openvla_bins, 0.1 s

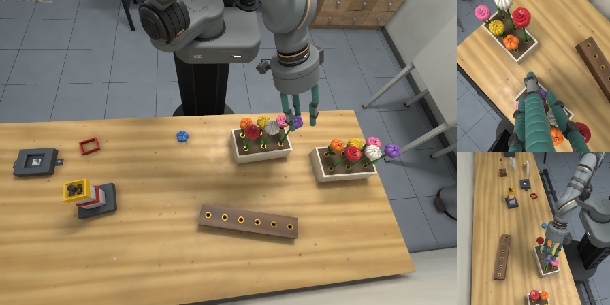R 200 -90 622, 32 55 77, 7 80 -60, 47. Base. Camera 730, 9 -41 -91

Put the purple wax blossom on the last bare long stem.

128 128 128 128 128 128 89 128 128 128
